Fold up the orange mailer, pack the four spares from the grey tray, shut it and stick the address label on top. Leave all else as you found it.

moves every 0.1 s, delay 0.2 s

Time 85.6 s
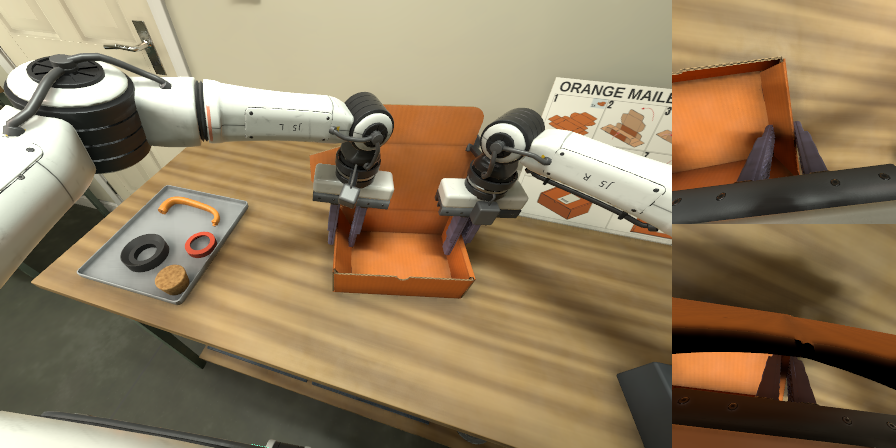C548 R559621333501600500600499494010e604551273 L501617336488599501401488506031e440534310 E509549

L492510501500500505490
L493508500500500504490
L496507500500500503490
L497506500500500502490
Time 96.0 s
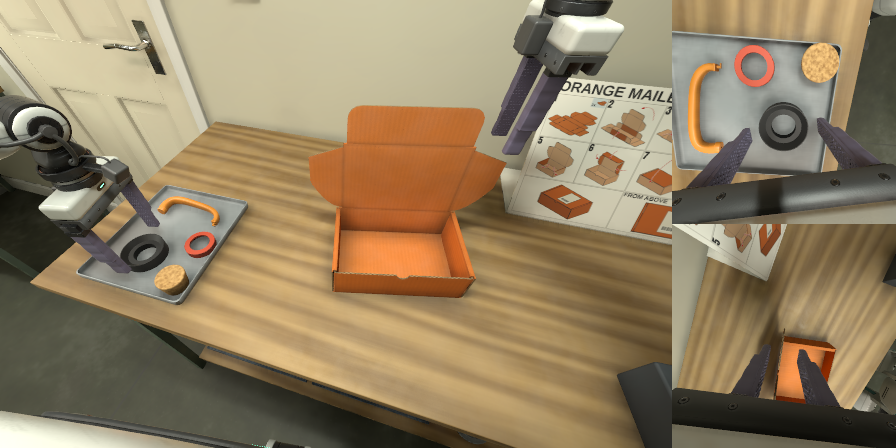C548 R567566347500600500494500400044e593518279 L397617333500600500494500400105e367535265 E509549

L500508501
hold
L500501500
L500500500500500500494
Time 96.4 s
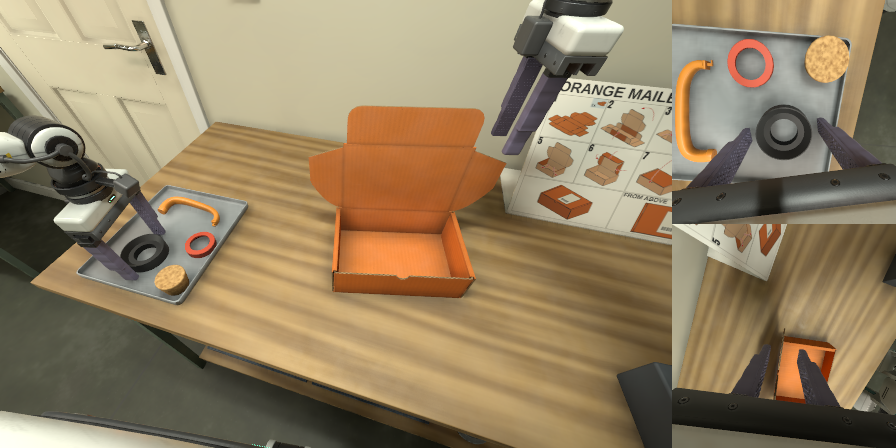C548 R567566347500600500494500400044e593518279 L397623333500600500494500400105e368536267 E509549

hold
hold
L500500500500500500494
hold
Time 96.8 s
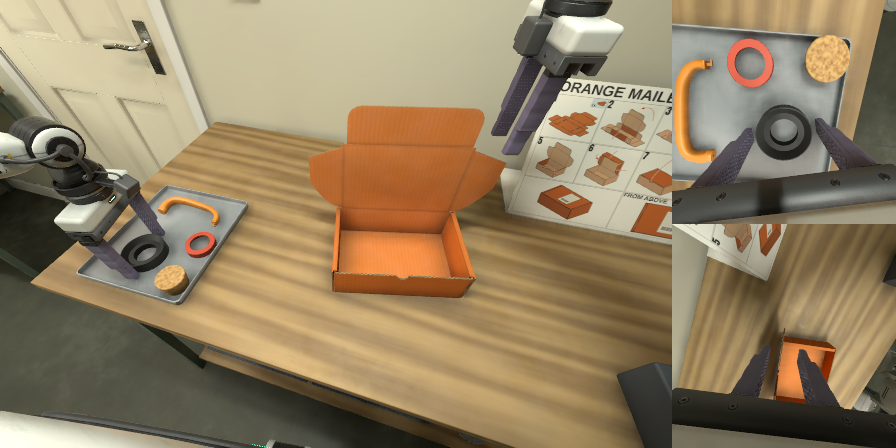C548 R567566347500600500494500400044e593518279 L397623333500600500494500400099e368536267 E509549

L500500500500500500494
hold
L500500500500500500494
hold
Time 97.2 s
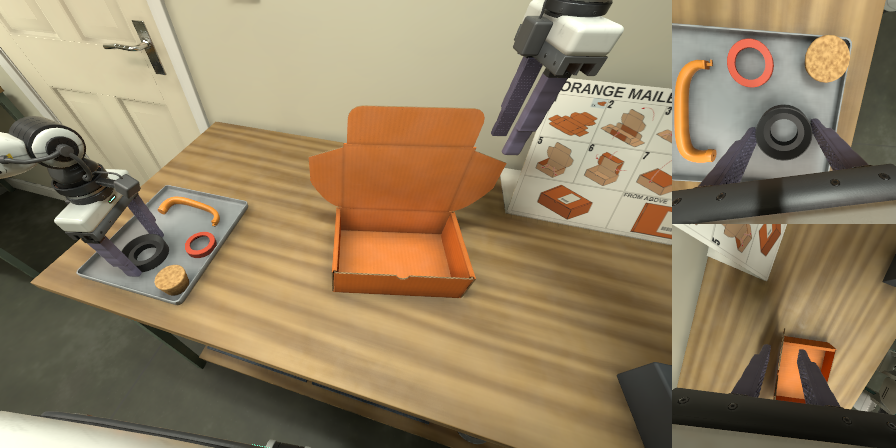C548 R567566347500600500494500400044e593518279 L397623333500600500494500400087e368536267 E509549

L500500500500500500494
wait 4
L502482500
L508465500
L525466499
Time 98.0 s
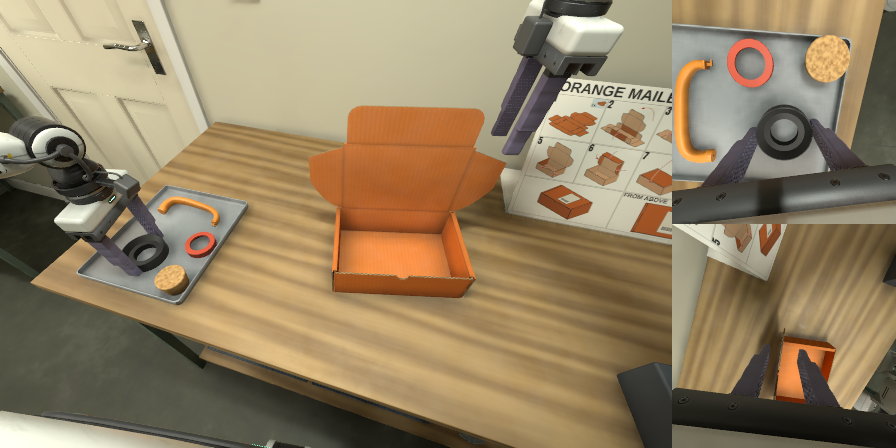C548 R567566347500600500494500400044e593518279 L397623333500600500494500400083e368536267 E509549

L542477498
L555485499
L561489498e519490530
L563490498e523487532
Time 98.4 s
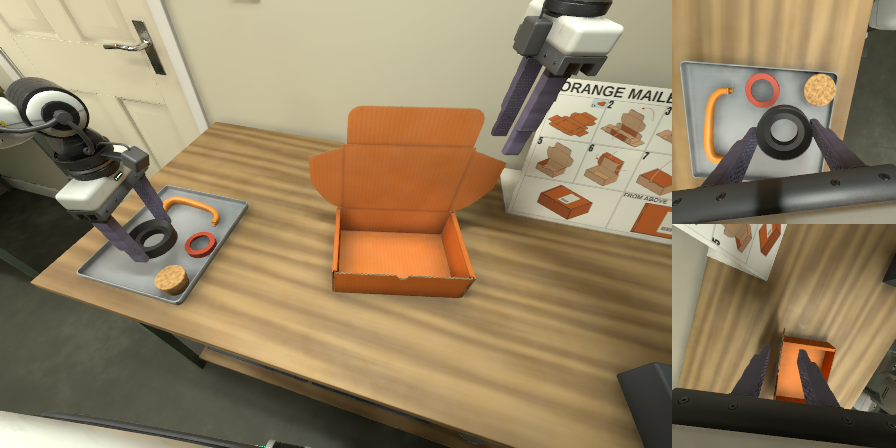C548 R567566347500600500494500400044e593518279 L411610333499600500494500400083e369534269 E509549

L563489498e527488533
L563489498e531489533
L563490498
L563490498
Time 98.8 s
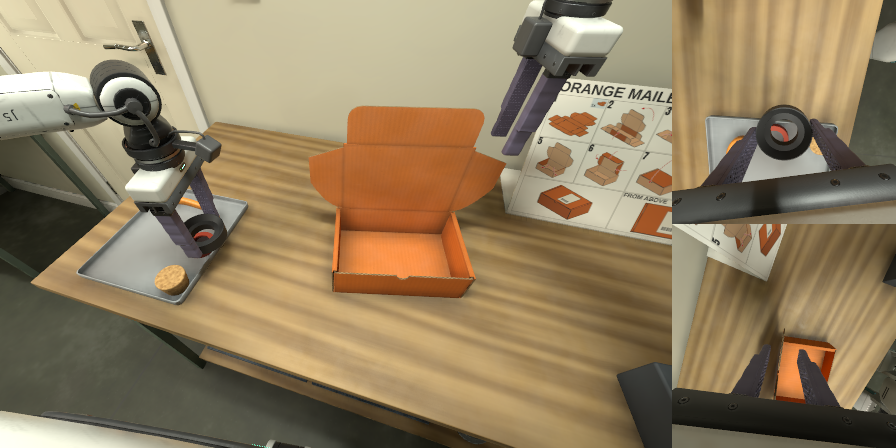C548 R567566347500600500494500400044e593519279 L438605332499600500494500400083e379529283 E509549

L563490498
L562491498
L561493498e547492523
L560496498
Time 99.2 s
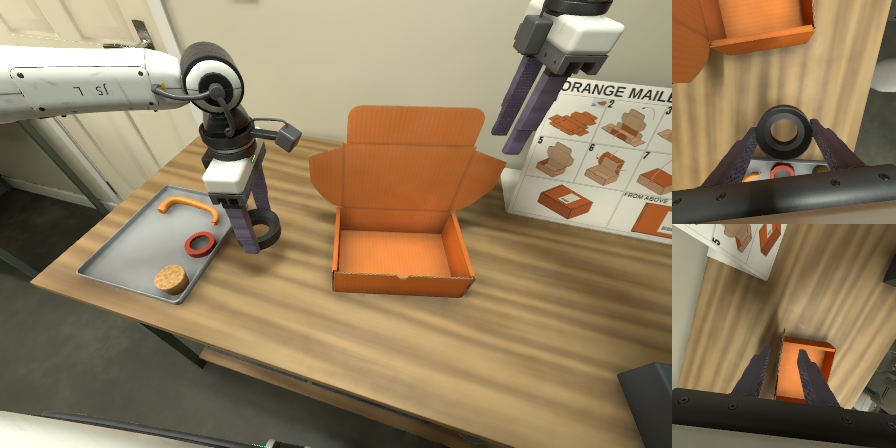C548 R567566347500600500494500400044e593518279 L466600330499600500494500400083e396525297 E509549

L559498499
L558500499
L557501498
L557500498
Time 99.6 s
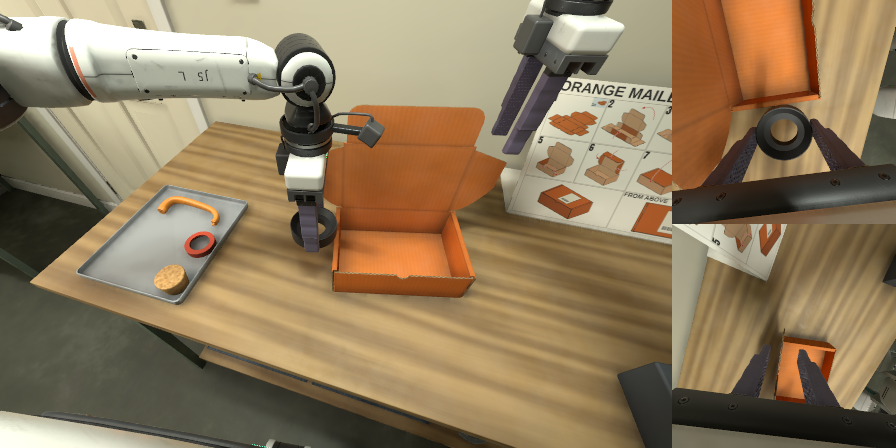C548 R567565347500600500494500400044e593518279 L492599330499600499494499400083e418523306 E509549

L556500499
L553502499
L547505500
L531512500
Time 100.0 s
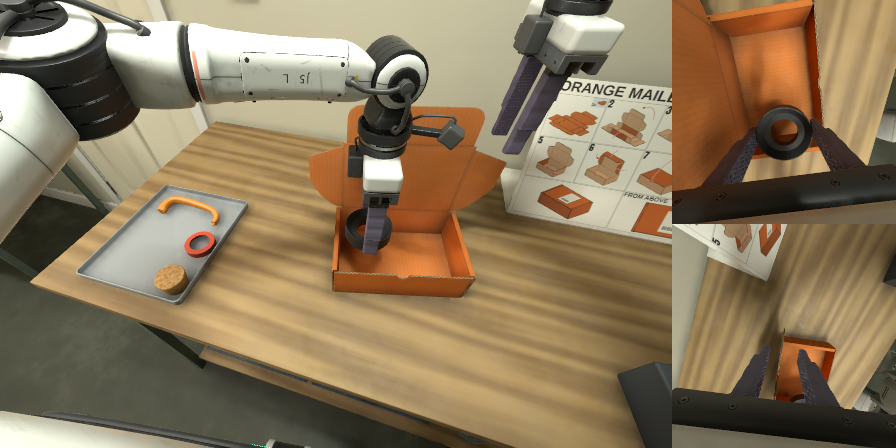C548 R567565347500600500494500400044e593518279 L516599328499600499494499400083e442524308 E509549

L514519501
R499500500 L503527502
L500533501
L500535500
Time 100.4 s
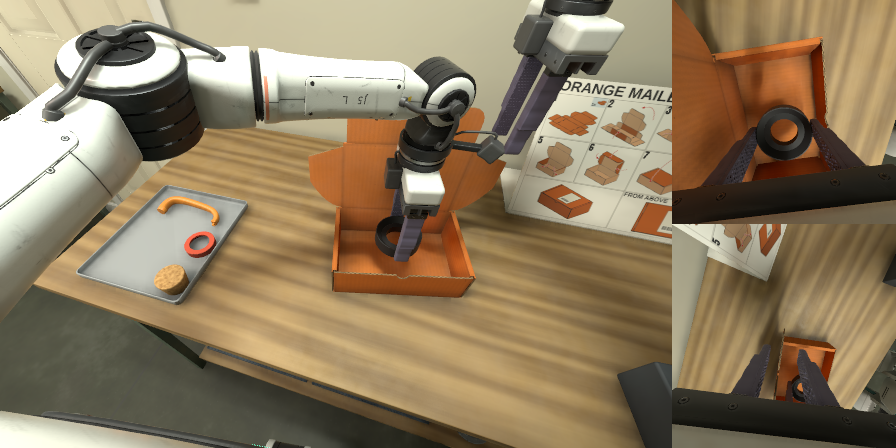C548 R567565347500600500494500400044e593518279 L528606328500600500494500400083e456528307 E509549

L500531500e504514500
L499524500e502510500
L499516500e501507500
L500509500
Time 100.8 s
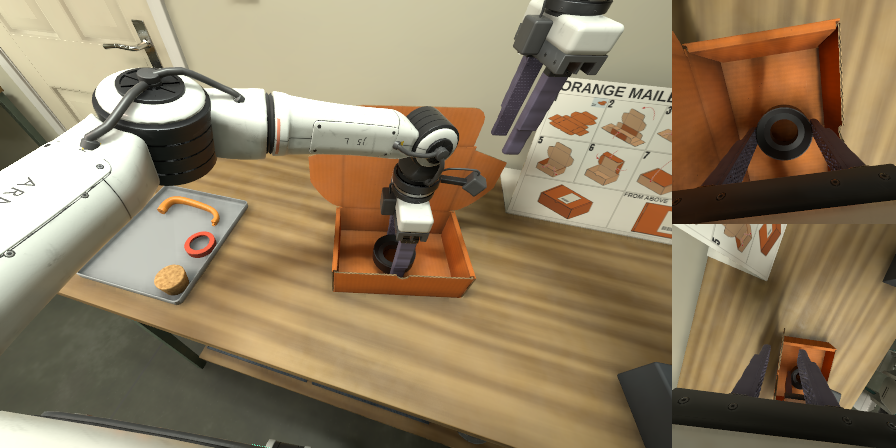C548 R567566347500600500494500400044e593518279 L528620328500600500494500400083e458536307 E509549

hold
hold
L500500500500500500510
L500500500500500500509
hold
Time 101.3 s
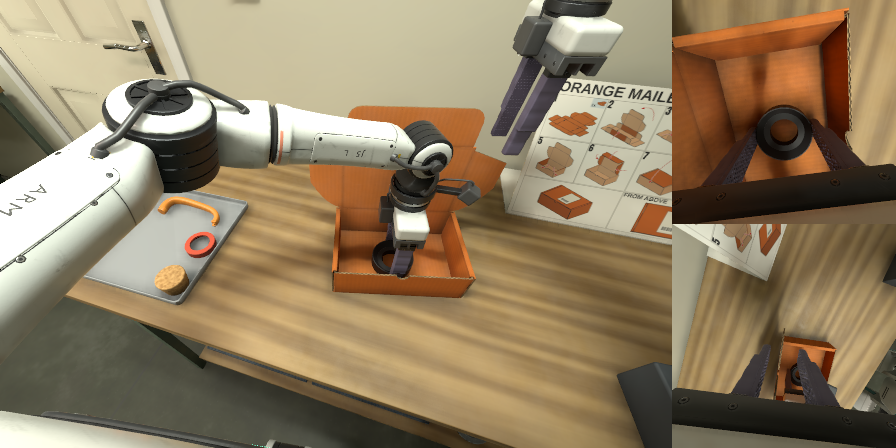C548 R567566347500600500494500400044e593518279 L528623328500600500494500400083e458538307 E509549

hold
hold
hold
L500496500
L500475500
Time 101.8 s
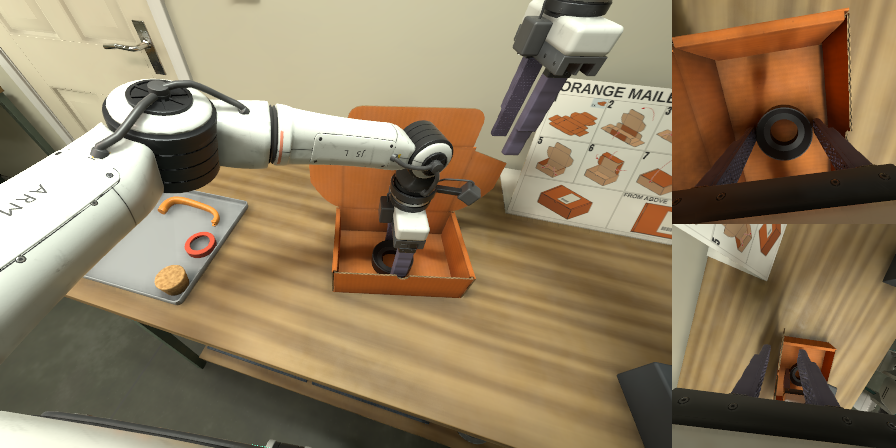C548 R567566347500600500494500400044e593518279 L528623328500600500494500400092e458538307 E509549

L498453500
L490448501
L479458502500502500494
L462475503500504500500
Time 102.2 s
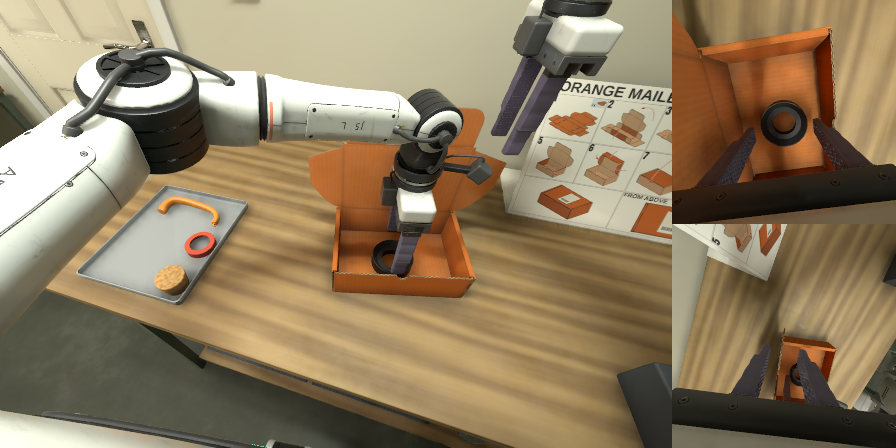C548 R567566347500600500494500400044e593518279 L527610328500600500494500400092e456532307 E509549

L446488504499505500500
L437496505499506501500
L434499505499507501494
L433501505499508501500
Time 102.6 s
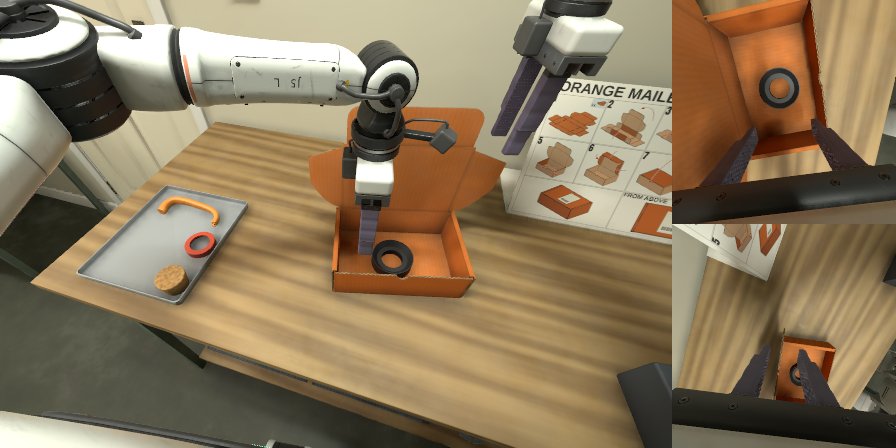C548 R567566347500600500494500400044e593518279 L509600330501600501488501401086e440525309 E509549

L433502506499508501495e444499486
L434505506500509501500e447500482
L435508506500511501500e449505479
L435510507499512500500e452508476
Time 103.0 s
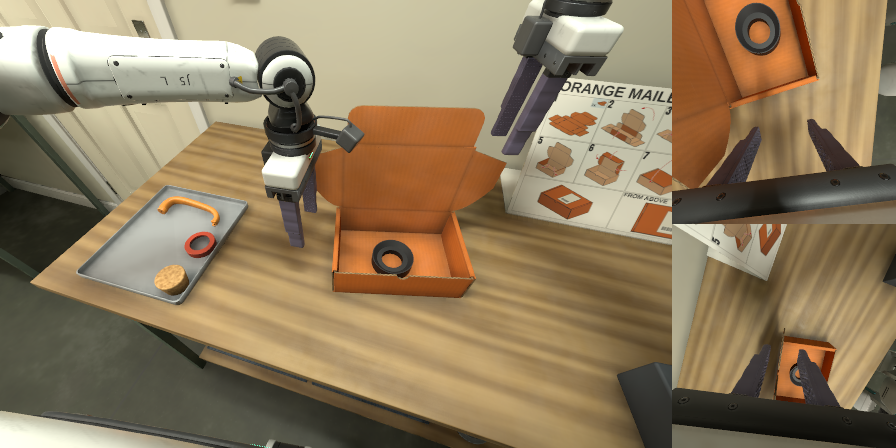C548 R567566347500600500494500400044e593518279 L480600333500600500476500403075e414524305 E509549

L435512508499513500500
L437513507500513501500
L440513507500512501500
L448511506500510501500
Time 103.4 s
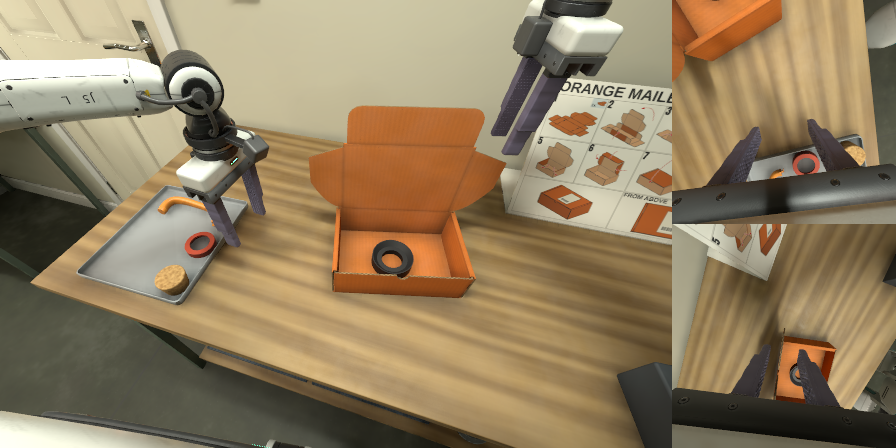C548 R567566347500600500494500400044e593518279 L452605336501600500459501409075e392527294 E509549

L456509505500507501500
L464507504500504501500
L471506503500503501500
L484504501
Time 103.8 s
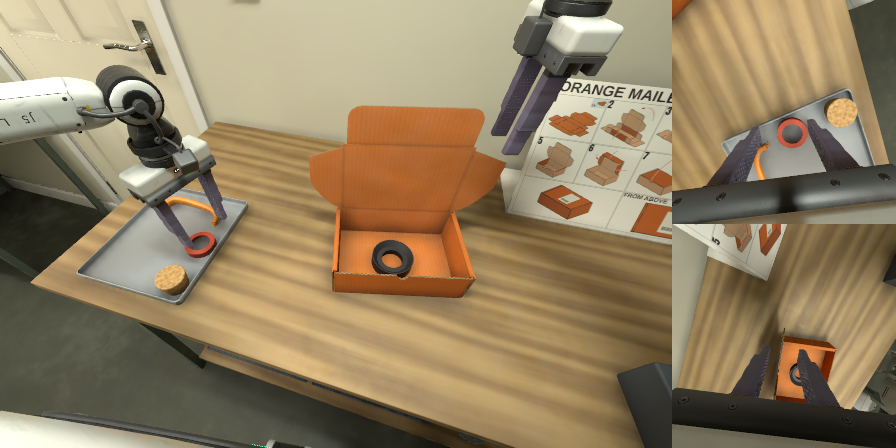C548 R567566347500600500494500400044e593518279 L430610338500600500447500415075e380531284 E509549

L495501500
L500500500
hold
L500502501
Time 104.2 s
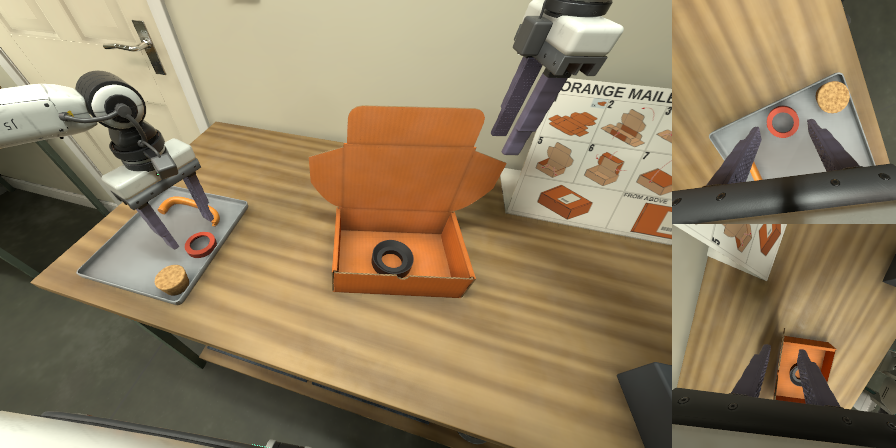C548 R567566347500600500494500400044e593518279 L424611339500600500445500416075e377533281 E509549

L500513501
L501524501e504503505
L501526501
L500521501
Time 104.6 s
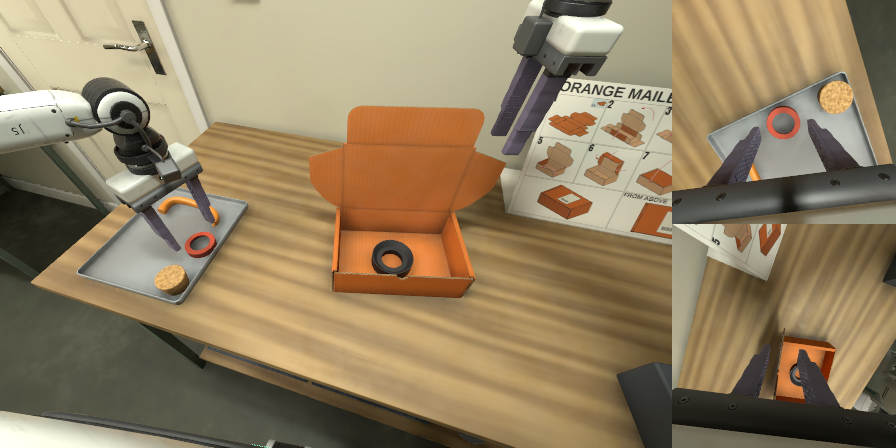C548 R567566347500600500494500400044e593518279 L424615339500600500445500416075e377533281 E509549

L500515500
L500509500
L500504500
hold
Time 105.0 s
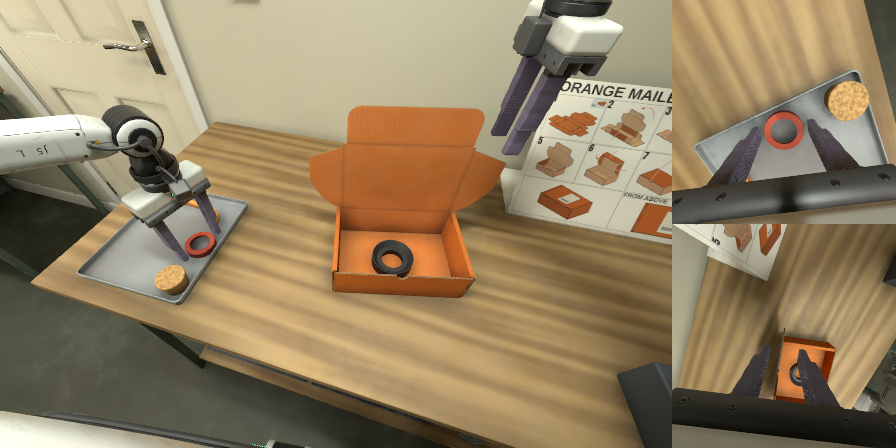C548 R567566347500600500494500400044e593518279 L424623339500600500445500416075e379535283 E509549

hold
L500500500500500500494
hold
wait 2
L500500500500500500494
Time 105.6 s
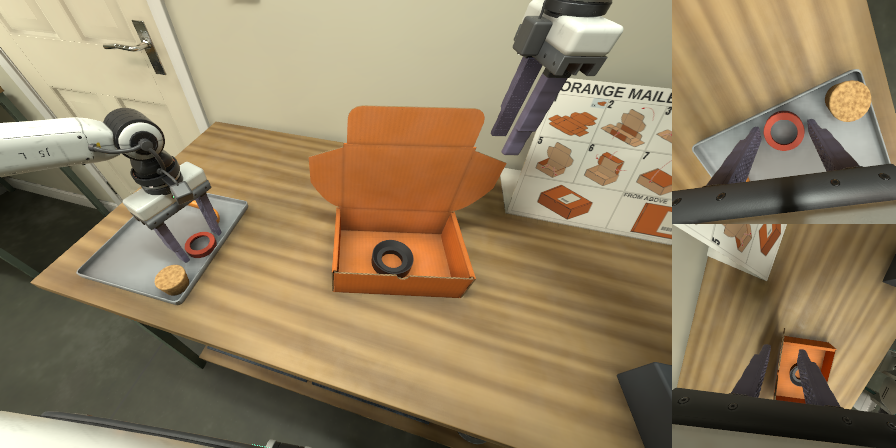C548 R567566347500600500494500400044e593518279 L424624339500600500445500416075e379536283 E509549

hold
L500500500500500500494
hold
L500500499500500500494
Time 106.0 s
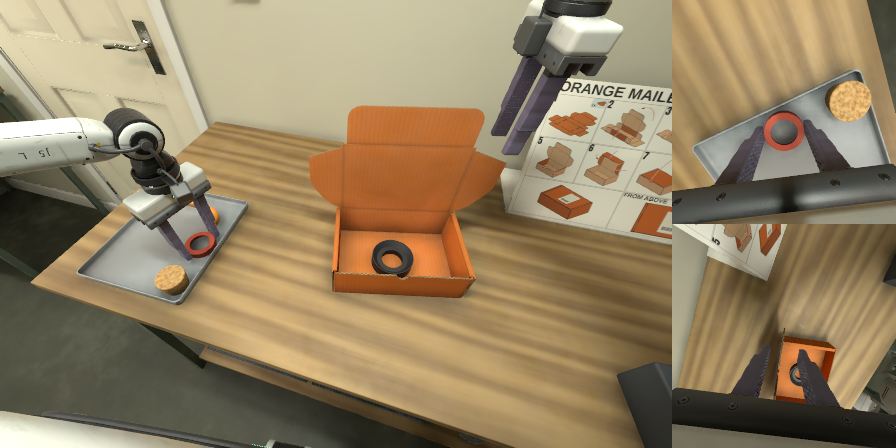C548 R567566347500600500494500400044e593518279 L424624339500600500445500416063e379536283 E509549

hold
L500500500
hold
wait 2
L502482500
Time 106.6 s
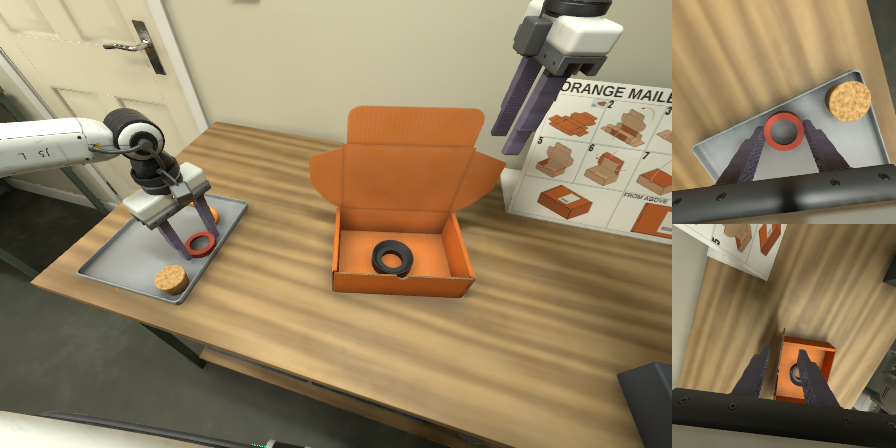C548 R567566347500600500494500400044e593518279 L424624339500600500445500416062e378536283 E509549

L508465499500499500500
L524464497500497500500
L541474494499494500500
L554481493499492500500e525488524
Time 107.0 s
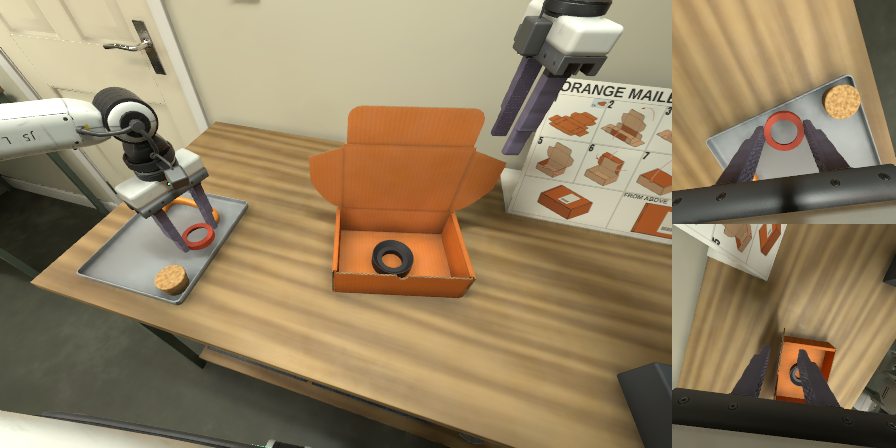C548 R567566347500600500494500400044e593518279 L427614339500600501447501415062e378533283 E509549

L560484492500492500500
L561484492500492500500
L561485491500491499500
L561487492500491499500
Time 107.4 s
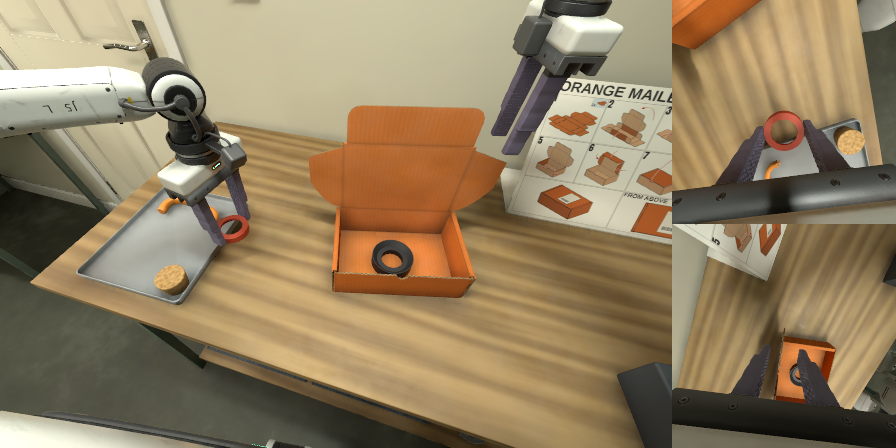C548 R567566347500600500494500400044e593518279 L450606336499600500456500410062e388528291 E509549

L560490492500492499500e545489522
L560493492500493499500e546491519
L559495492501493499500
L557498492500493499500
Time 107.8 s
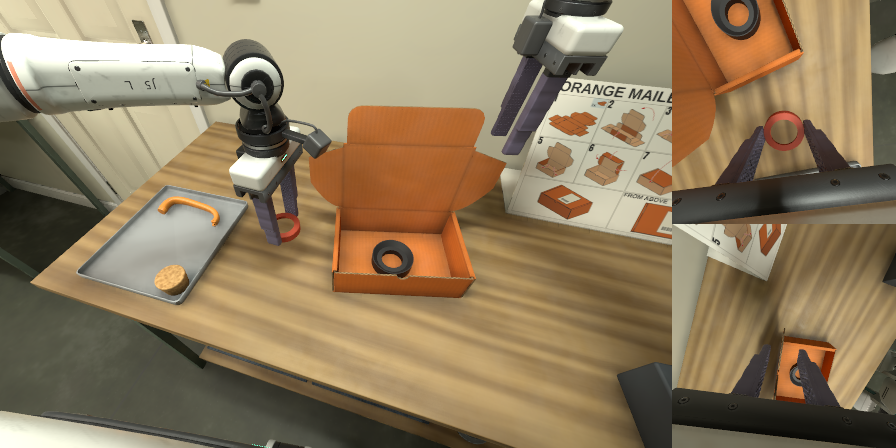C548 R567566347500600500494500400044e593518279 L477601332499600500468500405062e406525302 E509549

L556500493500494500500
L557501493500494500500
L557501492501494499500
L557501492501494499500
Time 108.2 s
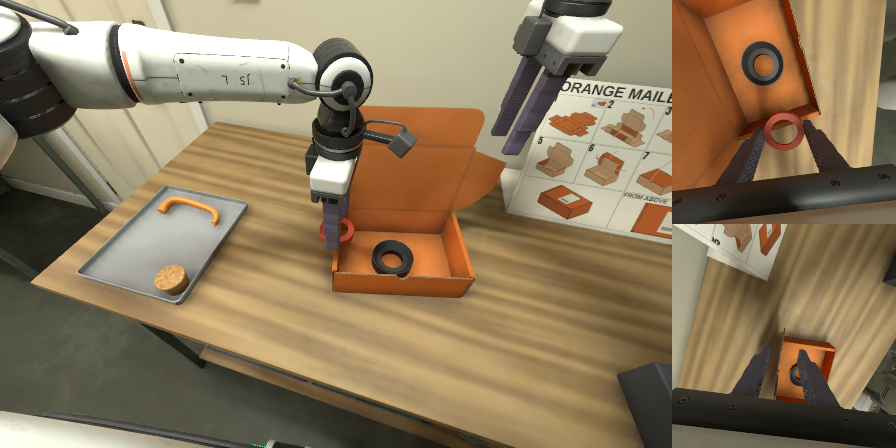C548 R567566347500600500494500400044e593518279 L502600328499600499478499403062e428524308 E509549

L557500493501494499500
L557500493501494499500
L555501494501494499500
L547504494501495499500
